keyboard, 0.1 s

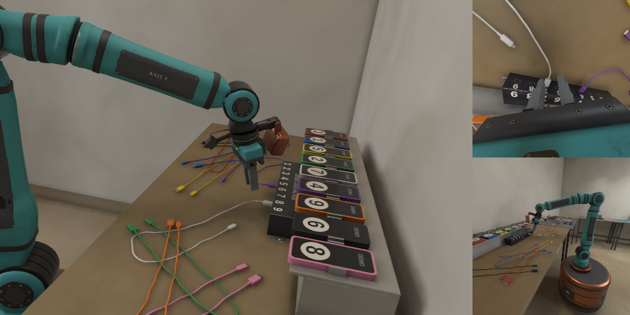R 83 426 896, 25 97 8, -32 0 95, 25. Camera 513, 4 37 93, 100 -10 0

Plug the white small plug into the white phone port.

> a9 s19 q5
